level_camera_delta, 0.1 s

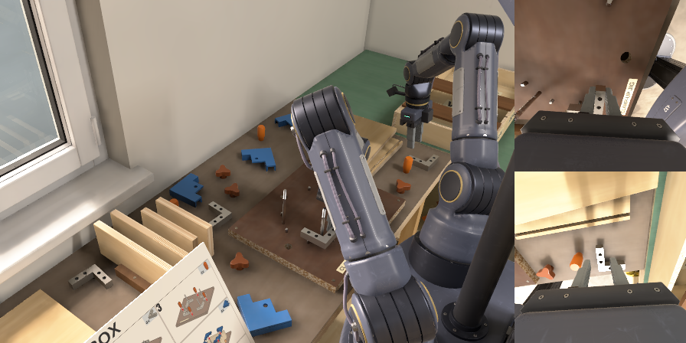R 486 841 1278, 11 99 -10, 67 0 74, 36. L 200 863 912, -8 99 -11, 80 -1 -60, 17. Base. Camera 908, 0 60 80, 100 -1 0

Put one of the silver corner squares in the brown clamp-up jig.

R500500500 L500502500500500500489 B500500500
